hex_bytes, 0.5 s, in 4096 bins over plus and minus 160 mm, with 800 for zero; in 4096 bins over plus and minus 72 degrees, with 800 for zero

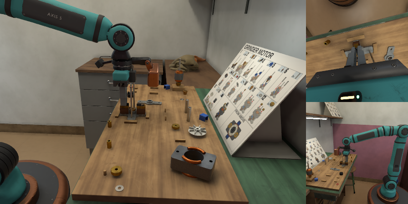R -99 286 705, 0 100 0, 3 0 100, 6. Camera 357, 1 38 93, 100 -2 0

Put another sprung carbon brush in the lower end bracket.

8007FF807800800800CE7
